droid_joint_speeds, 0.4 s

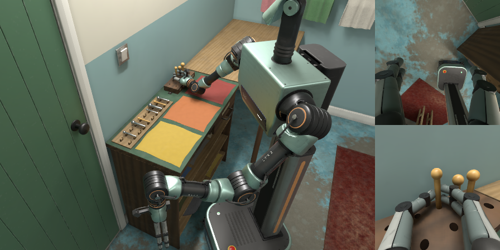R joints -35 52 67 121 56 57, 252 -828 868, 39 -92 -4, -92 -39 0, 5, tips 0 -11 145, 12 12 146, -12 12 146. L joints 28 0 88 0 -115 90, 545 237 894, 0 0 -100, 0 -100 0, 126, tips 0 75 145, 12 -74 147, -12 -74 147. Torso joints 741. Base. Camera 581 764 1828, -19 -73 -66, -97 24 1

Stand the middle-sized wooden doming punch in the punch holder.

[0.05, -0.04, -0.06, -0.07, -0.03, 0.02, 1.00, 0.000, 0.000, 0.000, 0.000, 0.000, 0.000, 0.000, 0.000, 0.000, 0.00, 0.00, 0.00, 0.00, 0.00, 0.00, 0.00, 0.000, 0.000, 0.000, 0.000, 0.000, 0.000, 0.000, 0.000, 0.000, 0.000, 0.000, 0.000, 0.000]
